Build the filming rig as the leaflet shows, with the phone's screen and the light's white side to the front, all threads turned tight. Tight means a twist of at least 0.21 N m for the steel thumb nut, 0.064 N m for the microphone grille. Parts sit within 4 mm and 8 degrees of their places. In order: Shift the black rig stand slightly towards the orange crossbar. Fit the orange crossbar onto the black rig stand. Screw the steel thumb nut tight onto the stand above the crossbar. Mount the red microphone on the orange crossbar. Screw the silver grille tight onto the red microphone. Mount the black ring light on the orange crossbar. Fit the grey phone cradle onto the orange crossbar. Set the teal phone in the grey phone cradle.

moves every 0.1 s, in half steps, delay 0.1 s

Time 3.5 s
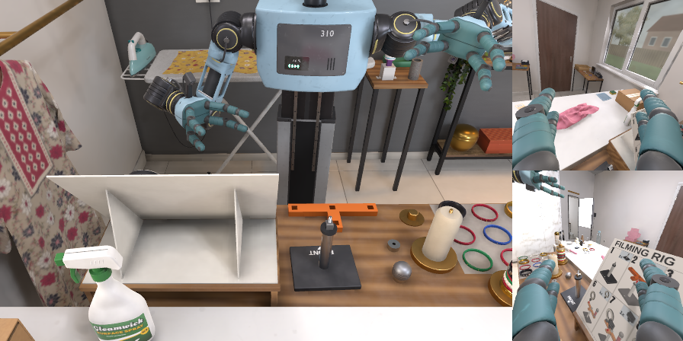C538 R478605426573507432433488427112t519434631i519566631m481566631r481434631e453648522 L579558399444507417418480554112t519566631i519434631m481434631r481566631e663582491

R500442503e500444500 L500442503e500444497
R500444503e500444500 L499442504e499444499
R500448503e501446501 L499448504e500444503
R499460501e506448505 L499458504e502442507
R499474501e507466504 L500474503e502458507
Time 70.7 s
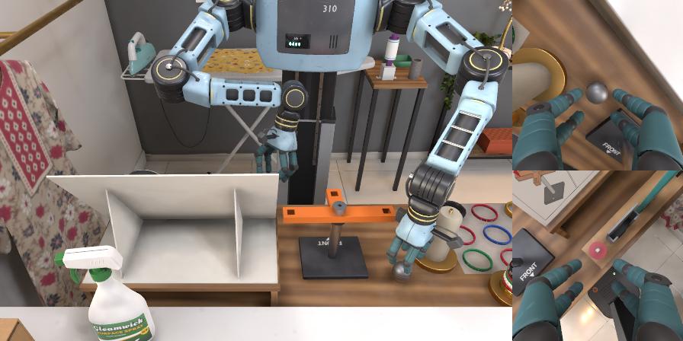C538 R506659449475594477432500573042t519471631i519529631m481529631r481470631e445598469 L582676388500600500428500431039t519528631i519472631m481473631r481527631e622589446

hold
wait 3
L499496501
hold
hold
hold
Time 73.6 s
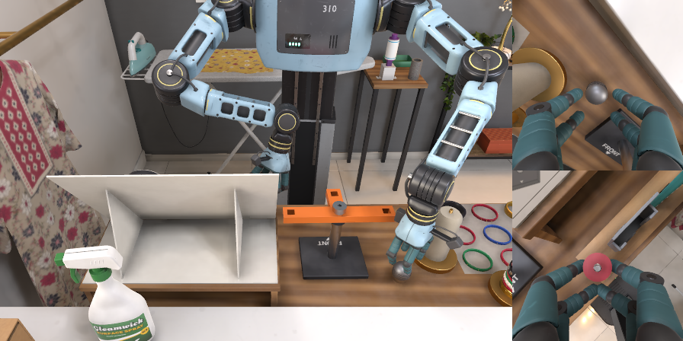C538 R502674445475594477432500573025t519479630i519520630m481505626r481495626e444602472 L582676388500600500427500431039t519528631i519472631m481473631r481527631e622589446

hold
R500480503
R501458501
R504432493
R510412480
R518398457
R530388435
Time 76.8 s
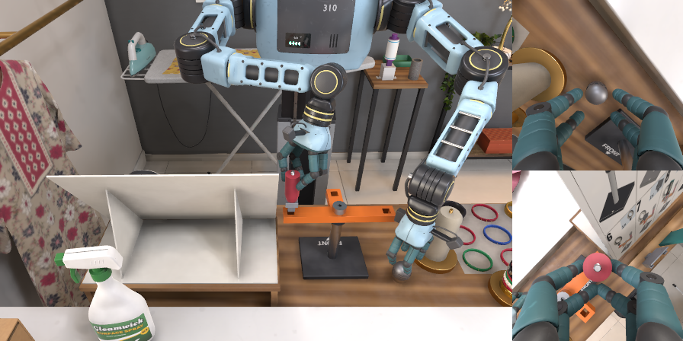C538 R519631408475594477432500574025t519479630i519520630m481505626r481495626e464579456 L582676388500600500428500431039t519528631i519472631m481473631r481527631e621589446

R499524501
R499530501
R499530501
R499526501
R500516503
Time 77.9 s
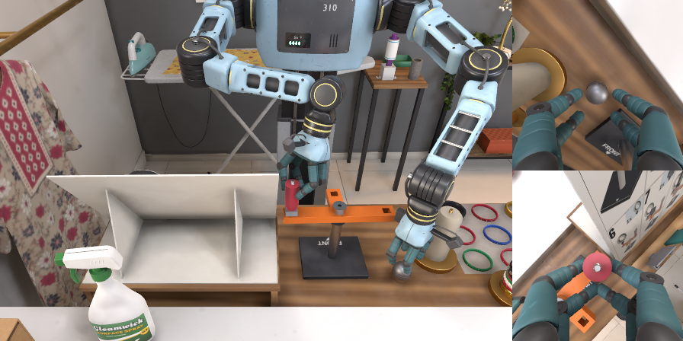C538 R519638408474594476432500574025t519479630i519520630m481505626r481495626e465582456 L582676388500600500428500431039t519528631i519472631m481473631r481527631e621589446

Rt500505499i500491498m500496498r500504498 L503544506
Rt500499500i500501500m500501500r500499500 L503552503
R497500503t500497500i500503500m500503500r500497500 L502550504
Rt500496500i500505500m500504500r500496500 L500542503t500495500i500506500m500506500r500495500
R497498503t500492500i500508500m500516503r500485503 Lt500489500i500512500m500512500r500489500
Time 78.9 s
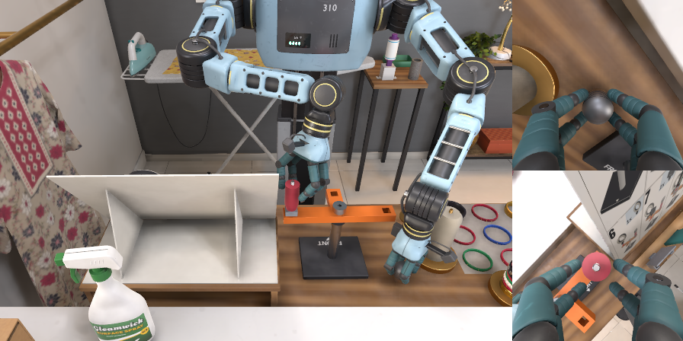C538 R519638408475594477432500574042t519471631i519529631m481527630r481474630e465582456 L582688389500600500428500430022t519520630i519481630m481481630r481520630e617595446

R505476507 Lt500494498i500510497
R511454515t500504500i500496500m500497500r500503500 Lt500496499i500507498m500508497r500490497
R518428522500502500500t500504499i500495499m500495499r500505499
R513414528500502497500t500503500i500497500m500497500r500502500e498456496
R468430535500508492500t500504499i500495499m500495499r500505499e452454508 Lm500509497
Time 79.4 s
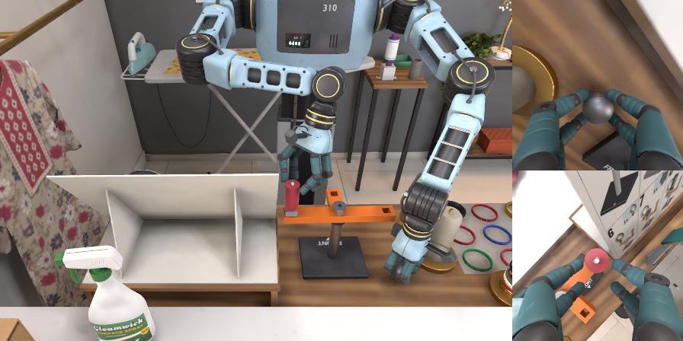C538 R521628410475594477433500574034t519475631i519525630m481525630r481475630e465578455 L582688389500600500428500430022t519519630i519482630m481481630r481520630e617595446

R414462544501514484500t500500501i500501501m500501501r500499501
R371494547503520479500i500500501m500501501r500499501
R348512548504524474500i500501501 L497498503500500500500
R342520548506526473500 L497498503
R342524548507528471500
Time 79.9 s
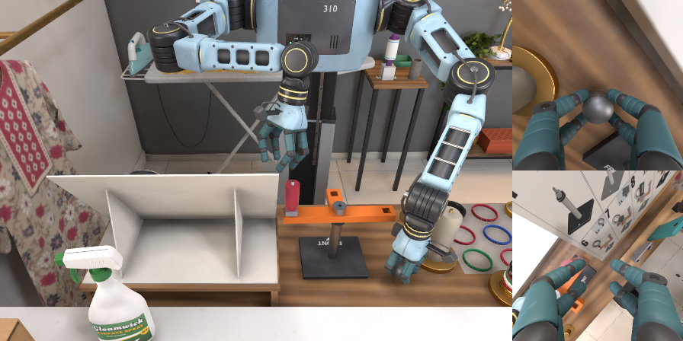C538 R502624418484597479441508581034t519475632i519525631m481525631r481475631e439576466 L582688389500600500428500430022t519519630i519482630m481481630r481520630e617595446

R345524548509530470500
R344524547510532468500
R345522545510532468500 L500498503
R344522547511532470500
R344520547513534471500
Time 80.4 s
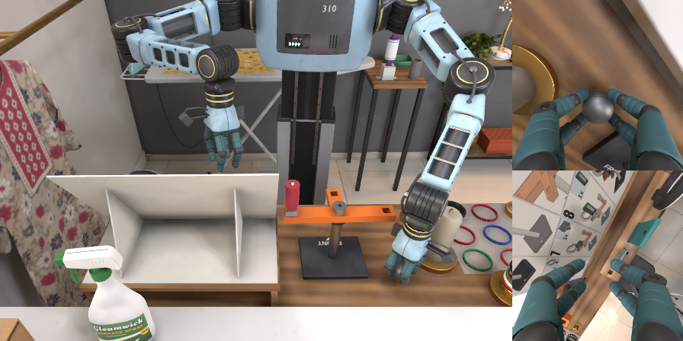C538 R471629427503599486462514592034t519475632i519525631m481525631r481475631e417578494 L582687389500600500428500430022t519519630i519482630m481481630r481520630e617595446

R345518545514534470500
R345518545516532471500
R346518544514530472500
R346518547514528475500
R349518547516526477500
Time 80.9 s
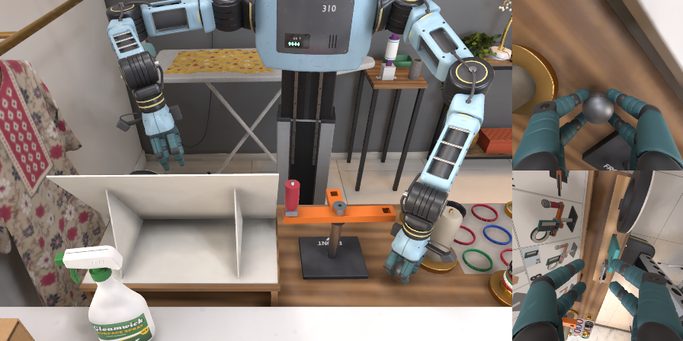C538 R439634436522597494486509599034t519475632i519525631m481525631r481475631e411575515 L582687389500600500428500430022t519519630i519482630m481481630r481520630e617595446

R355522546515524481500
R370528541513520485500
R412536531509514490500
R457540520
R491532510
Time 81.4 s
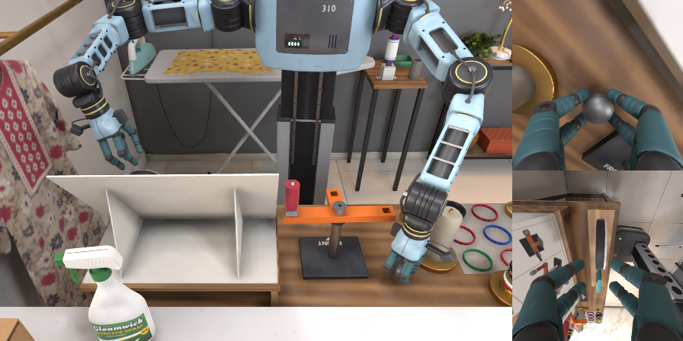C538 R413639443534594498502501600034t519475632i519525631m481525631r481475631e411575518 L582687389500600500428500430022t519519630i519482630m481481630r481520630e617595446

R502518504501500501500
hold
R503500503
R503498503
hold
hold
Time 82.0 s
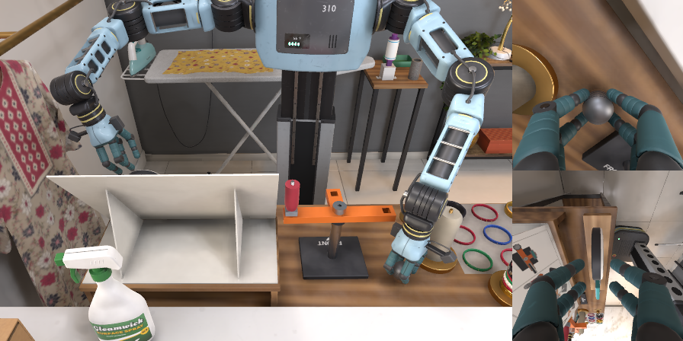C538 R412643444534594499502500600034t519475632i519525631m481525631r481475631e411575518 L582687389500600500428500430022t519519630i519482630m481481630r481520630e617595446

hold
R507496501 L504500501
hold
hold
R504498501
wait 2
L503478503
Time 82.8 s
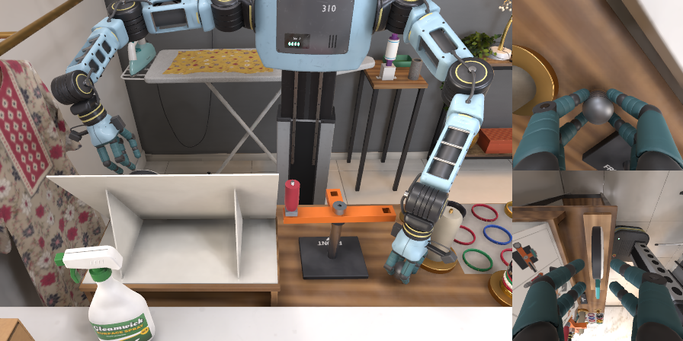C538 R413642444534594499502500600034t519475632i519525631m481525631r481475631e411575518 L582688389500600500428500430022t519519630i519482630m481481630r481520630e617595446

L503452503
L503414500
L499384499
L494362497t499495498i501509497m501511496r501489496
L487352499t499494498i501511496m501512496r501487496
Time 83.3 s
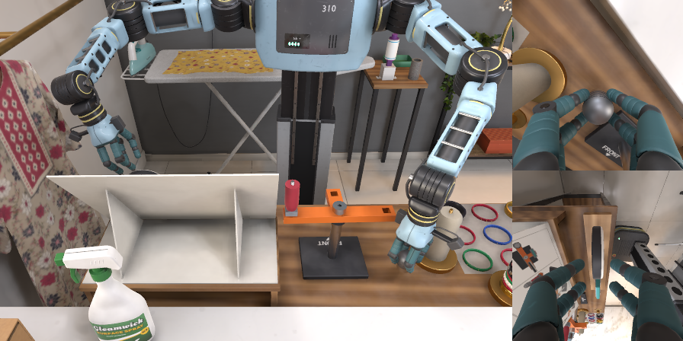C538 R413642444534594499502500600034t519475632i519525631m481525631r481475631e411575518 L582671388500600499428500430021t519519630i519482630m481481630r481520630e624587446

L480348501501492501500t500493497i501512495m501514495r501486495
L470348503501480501500t500493498i501512496m501514495r501486495
L462354506501454501500
L451364509503428500500m501514495r501486495
L443378513501408499500i501512496m501514495r501486495e474448484
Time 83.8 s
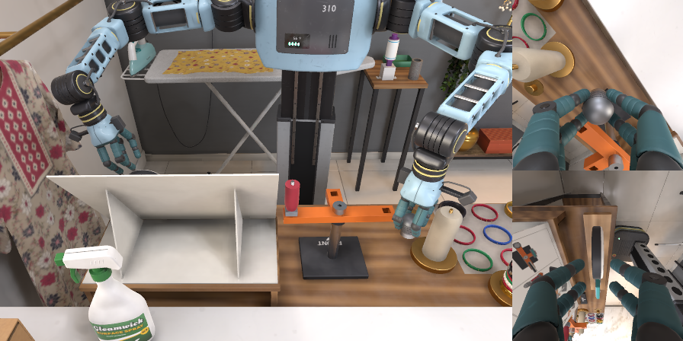C538 R413642444534594499502500600034t519475632i519525631m481525631r481475631e411575518 L576641388499600499444499417020t519519630i519482630m481481630r481520630e627575446

L434392516501398499500e464454483
L429408516500396500500e458460484
L423422519501396501500e451468482
L420436522501396501500e444470481
L418444525501396501500
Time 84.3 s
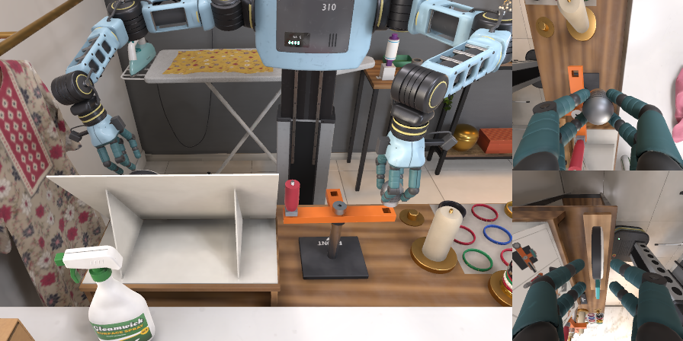C538 R413643444534594499502500600034t519475632i519525631m481525631r481475631e411575518 L561623391500600500513500401020t519519630i519482630m481481630r481520630e619567442

L415454525500396500500
L411462527500396500500
L406472528500396500500
L404478531499396501500
L398486534499396501500
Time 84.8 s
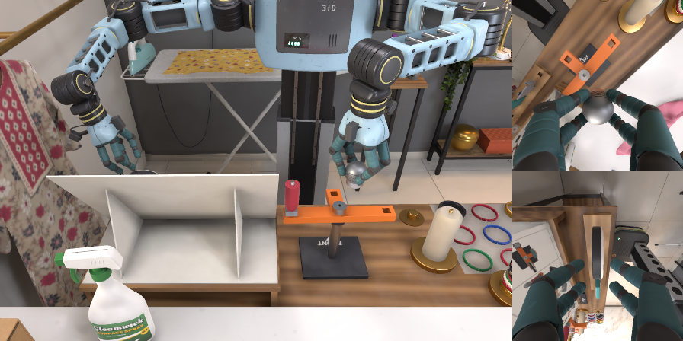C538 R413642444534594499502500600034t519475632i519525631m481525631r481475631e411575518 L542615396501600500576500435020t519519630i519482630m481481630r481520630e605563440

L394492536500396503500
L389502539500398503500
L387510541501404501500
L410524534500426500500
L440532524499450501500
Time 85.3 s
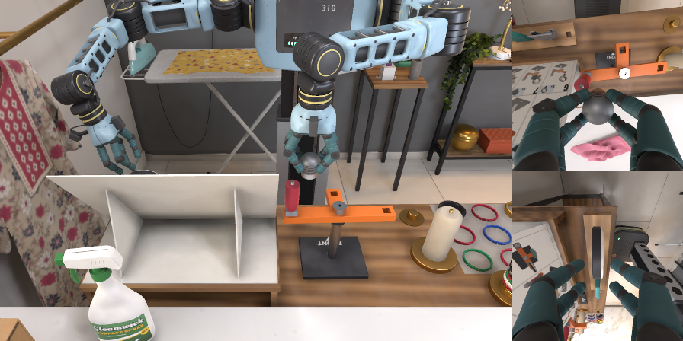C538 R413642444534594499502500600034t519475632i519525631m481525631r481475631e411575518 L519616403501600501600499498020t519519630i519482630m481481630r481520630e587562440

L474526511
L495514506
L503504503t500495499i501509497m501511496r501488496
Lt499497499i501506498m501509497r501491497
Li501506498m501509497r501491497
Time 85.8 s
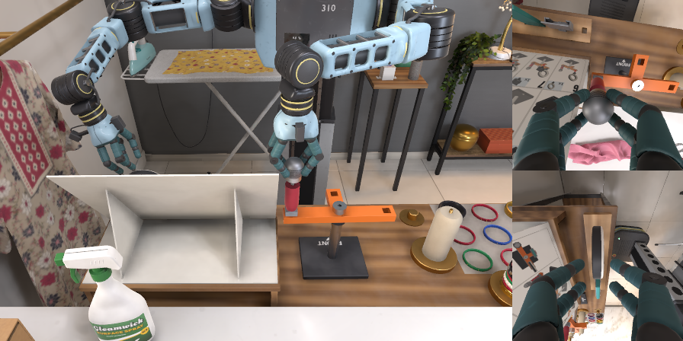C538 R413642444534594499502500600034t519475632i519525631m481525631r481475631e411575518 L516619404500600500600500509021t519519630i519482630m481481630r481520630e584564440

Li501507498m501509497r501491497
Lt500496499i501507498m501509497r501490497
hold
hold
hold
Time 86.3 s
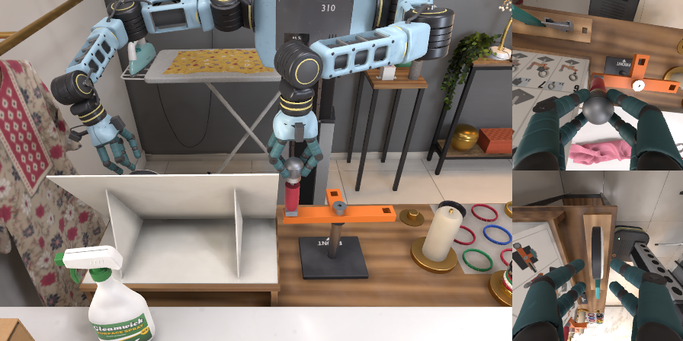C538 R413642444534594499502500600034t519475632i519525631m481525631r481475631e411575518 L515619404500600500600500509022t519520630i519482630m481481630r481520630e584564440

hold
L504498504
hold
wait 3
L503508503501498499500
L501516501
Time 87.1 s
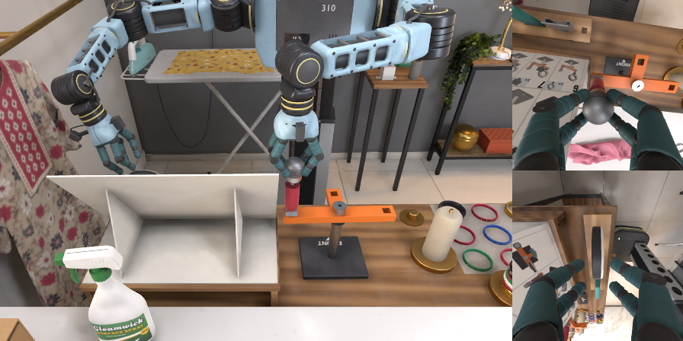C538 R413642444534594499502500600034t519475632i519525631m481525631r481475631e411575518 L516619404500600500600500509022t519520630i519482630m481481630r481520630e584564440

L501520501
L501516501
L503510503
hold
hold
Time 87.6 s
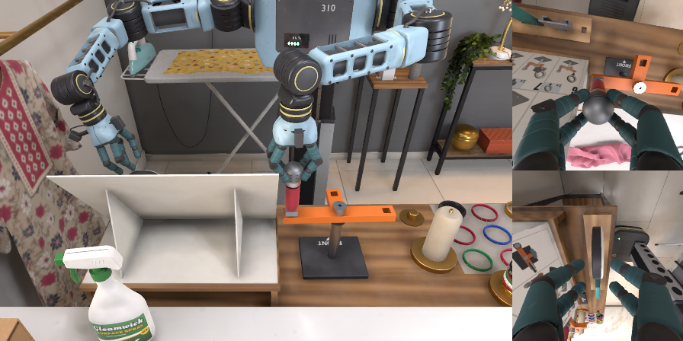C538 R413642444534594499502500600034t519475632i519525631m481525631r481475631e411575518 L515623404500600500600500510022t519520630i519482630m481481630r481520630e584565440

hold
L503498503500528500500
L503498503500562500500
L503498503500602500500
L503498503500628500500
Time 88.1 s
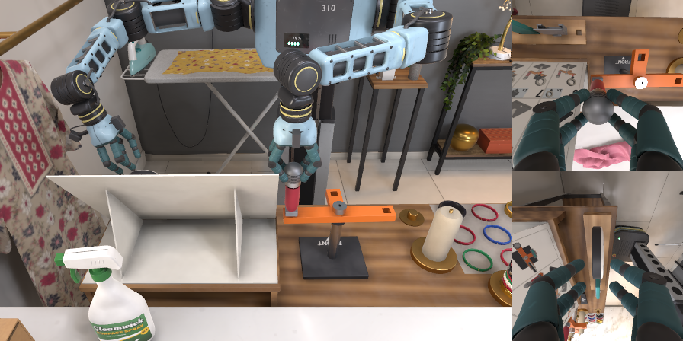C538 R413642444534594499502500600034t519475632i519525631m481525631r481475631e411575518 L515623404501600500598500483022t519520630i519482630m481481630r481520630e584566440

L503498503501644501500t500494498i501509497m501511496r501488496
L503500503501652501500t500493498i501511497m501513496r501486496
L503500503501654501500i501512496m501514495r501485495
L503500506499654501500i501512496m501514495r501485495
L503498506499654501500i501511496m501514495r501485495
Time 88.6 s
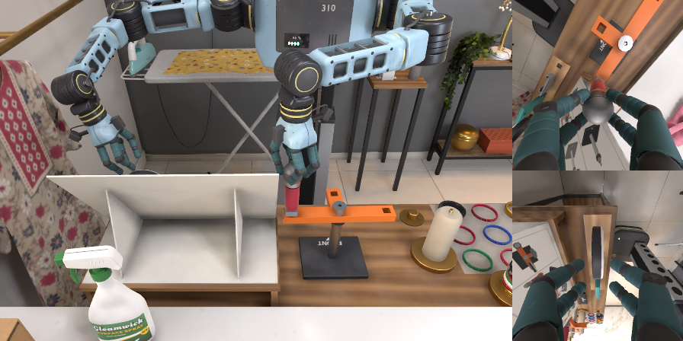C538 R413642444534594499502500600034t519475632i519525631m481525631r481475631e411575518 L515623404500600501534501406020t519519630i519482630m481481630r481520630e584567440

L504498504499654501500i501511496m501514495r501485495
L503498503500656500500i501511496m501514495r501485495
L503498503500656500500
L503498503500656500500
L503498503500654500500
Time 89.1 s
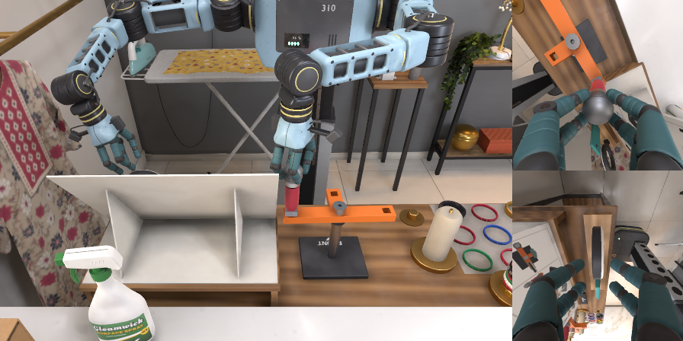C538 R413642444534594499502500600034t519475632i519525631m481525631r481475631e411575518 L516623405500600500432500427020t519519630i519482630m481481630r481520630e584567440

L504498504500654500500
L504500504500654500500
L504500504500656500500
L504500501500656500500
L504498501501656501500
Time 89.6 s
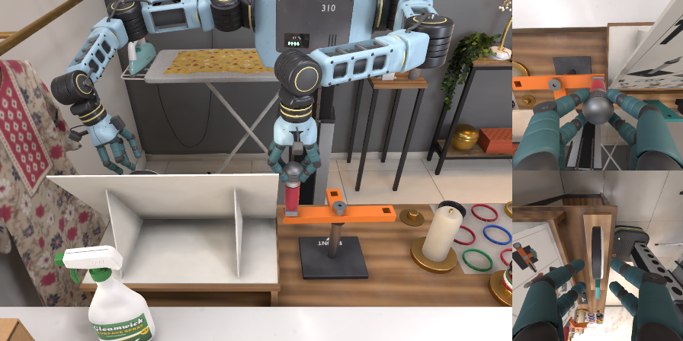C538 R413642444534594499502500600034t519475632i519525631m481525631r481475631e411575518 L516623405500600500404500527020t519519630i519482630m481481630r481520630e584568440

L504498501501654501500
L503500503501654501500
L503500503500654500500
L503500503500656500500
L503500503500656500500
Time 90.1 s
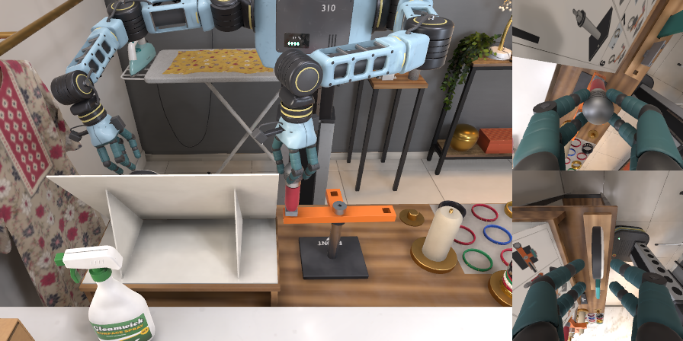C538 R413642444534594499502500600034t519475632i519525631m481525631r481475631e411575518 L516623405500600500490500600020t519519630i519482630m481481630r481520630e584568440

L501500501501656501500
L501500501501652501500
L501500501500640500500
L503498503500620500500
L503498503500580500500
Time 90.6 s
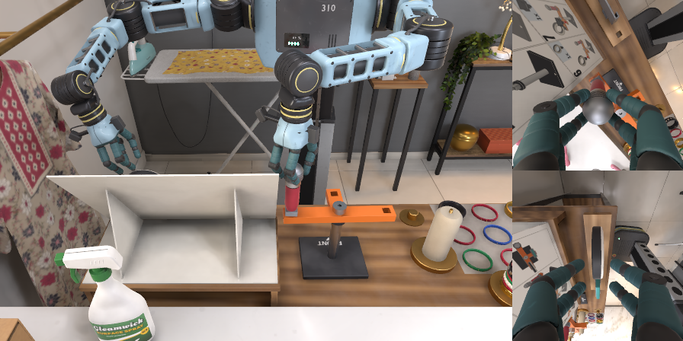C538 R413642444534594499502500600034t519475632i519525631m481525631r481475631e411575518 L515623404500600500573500568020t519519630i519482630m481481630r481520630e584569440

L504498501500544500500
hold
Lt499497499i501506498m501509497r501490497
Li501506498m501509497r501490497
Li501507498m501509497r501490497
L503500503t500498500i501503499m501505499r501495499
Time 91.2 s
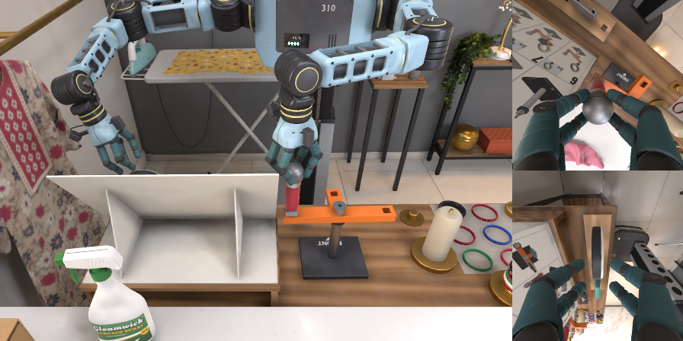C538 R413642444534594499502500600034t519475632i519525631m481525631r481475631e411575518 L516623404500600500585500553022t519520630i519482630m481481630r481520630e584569440

L503500503500502500500t500499500i500501500m500501500r500499500
Lt500502500i500498500m500498500r500502500
L503500503500500500500t500504500i500496500m500496500r500504500
L503500503500494500500
L503498503500488500500
L503498503499462501500
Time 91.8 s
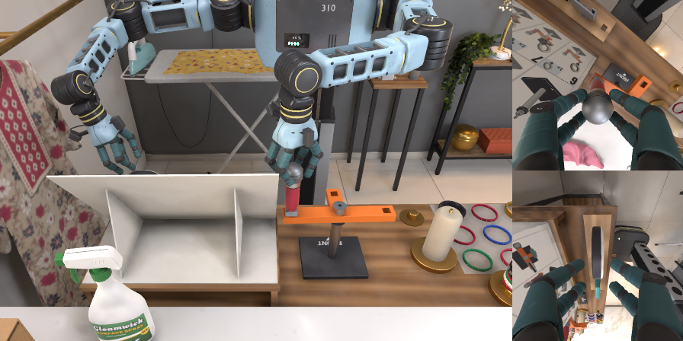C538 R413642444534594499502500600034t519475632i519525631m481525631r481475631e411575518 L516623404500600500584499555030t519524630i519478630m481477631r481524631e584569440

L503498503499420501500
L503498503499382501500t500501500i500498500m500498500
L504498504500362500500t500502500i500497500r500501500
L504498504500354500500m500498500
L503498503500352500500t500502501i500498501
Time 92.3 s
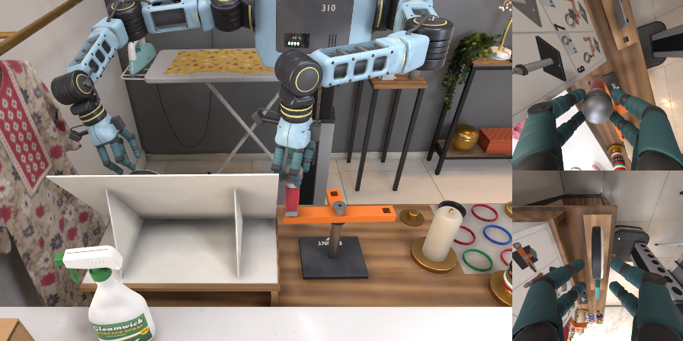C538 R413642444534594499502500600034t519475632i519525631m481525631r481475631e411575518 L516623405500600500524500597034t519525630i519475630m481475631r481525631e584569440

L503498503500352500500
L503498503500352500500m500499500r500501500
L503500503500352500500i500499500
L503500503500352500500
L502498504500352500500
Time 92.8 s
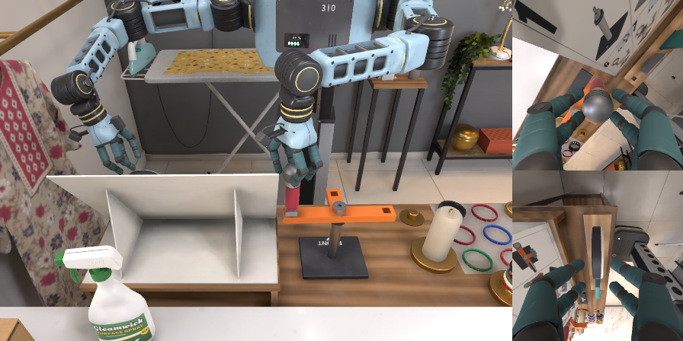C538 R413642444534594499502500600034t519475632i519525631m481525631r481475631e411575518 L516623404500600500428500569037t519527631i519474631m481474631r481526631e584568440

L502498504500352500500
L502498504499352499500
L503498503499352499500
L503498503499352499500
L503498503499350501500
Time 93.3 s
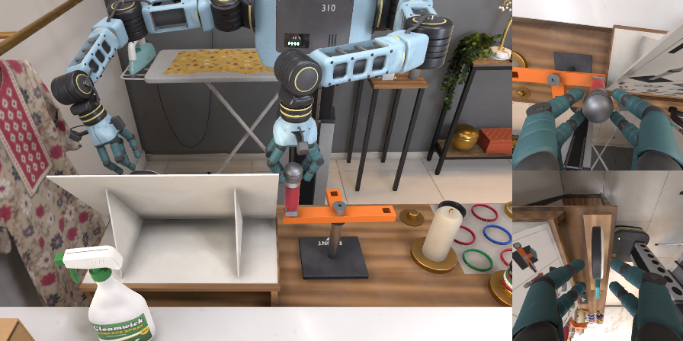C538 R413642444534594499502500600034t519475632i519525631m481525631r481475631e411575518 L516623405500600500404500472037t519527631i519473631m481474631r481526631e584568440

L503498503499350501500
L503498503500352500500
L503500503500352500500e493490502
L503500503500352500500
L501498501500352500500
